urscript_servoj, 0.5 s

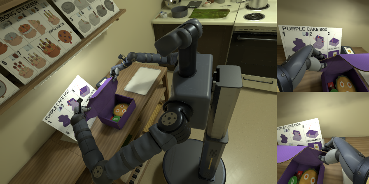R joints 35 47 -27 110 52 -58 71, 603 -186 213, 21 71 -67, 96 -29 0, 5, tips 15 36 125, 21 55 126, 4 58 126, -13 56 122, -27 62 109. L joints 72 44 -72 88 86 -37 50, 653 94 213, -4 -74 -67, -100 5 0, 1, tips 15 -37 125, 21 -53 126, 4 -54 126, -13 -53 122, -28 -54 109. Torso joints 737. Base. Camera -16 562 950, 36 -62 -70, -93 -31 -20
servoj([0.6195, 0.8168, -0.4673, 1.9234, 0.9100, -1.0177, 1.2432]) # right
rq_move(241) # right
set_thumb([0.015, 0.036, 0.125]) # right
set_index([0.021, 0.055, 0.126]) # right
set_middle([0.004, 0.058, 0.126]) # right
set_ring([-0.013, 0.056, 0.122]) # right
set_little([-0.027, 0.062, 0.109]) # right
servoj([1.2486, 0.7709, -1.2554, 1.5297, 1.4974, -0.6466, 0.8787]) # left
rq_move(252) # left
set_thumb([0.015, -0.037, 0.125]) # left
set_index([0.021, -0.053, 0.126]) # left
set_middle([0.004, -0.054, 0.126]) # left
set_ring([-0.013, -0.053, 0.122]) # left
set_little([-0.028, -0.054, 0.109]) # left
set_torso([0.737])
set_base([0.000, 0.000, 0.0000])

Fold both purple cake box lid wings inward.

servoj([0.5701, 0.6500, -0.5158, 2.1510, 0.2919, -1.4122, 1.7847]) # right
rq_move(255) # right
set_thumb([0.017, 0.060, 0.116]) # right
set_index([0.020, 0.040, 0.121]) # right
set_middle([0.004, 0.050, 0.123]) # right
set_ring([-0.012, 0.052, 0.121]) # right
set_little([-0.027, 0.055, 0.110]) # right
servoj([1.1737, 0.7796, -1.2334, 1.8700, 0.6212, -0.9294, 1.9201]) # left
rq_move(255) # left
set_thumb([0.019, -0.069, 0.111]) # left
set_index([0.020, -0.040, 0.119]) # left
set_middle([0.005, -0.045, 0.121]) # left
set_ring([-0.012, -0.047, 0.120]) # left
set_little([-0.027, -0.051, 0.109]) # left
set_base([0.000, 0.000, 0.0005])
